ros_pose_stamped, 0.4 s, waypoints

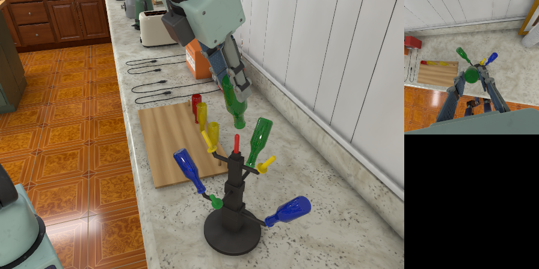R 432 -230 454, 47 6 -88, -9 -99 -12, 37. Base. Camera 101 -559 680, 51 64 -58, 77 -64 -2
pose: {position: {x: 0.4321, y: -0.2300, z: 0.4540}, orientation: {x: -0.968, y: 0.057, z: -0.238, w: 0.047}}
gripper: {position: 0.0366}
base: {forward: 0.0000, left: 0.0000, turn_left: 0.000}

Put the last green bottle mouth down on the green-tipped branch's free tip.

pose: {position: {x: 0.3470, y: -0.2508, z: 0.4090}, orientation: {x: -0.951, y: 0.106, z: -0.281, w: 0.073}}
gripper: {position: 0.0331}
